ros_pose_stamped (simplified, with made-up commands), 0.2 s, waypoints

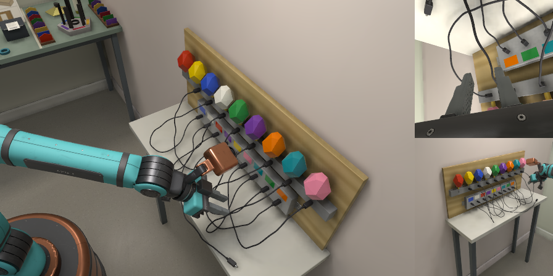R 811 -168 1000, 76 -9 -65, 12 99 1, 31. Camera 682 -624 1761, 13 68 -72, 98 -18 0
pose: {position: {x: 0.8114, y: -0.1680, z: 1.0004}, orientation: {x: 0.056, y: 0.906, z: -0.023, w: 0.419}}
gripper: {position: 0.0314}

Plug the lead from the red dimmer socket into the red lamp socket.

pose: {position: {x: 0.8129, y: -0.2281, z: 0.9784}, orientation: {x: 0.112, y: 0.904, z: -0.052, w: 0.408}}
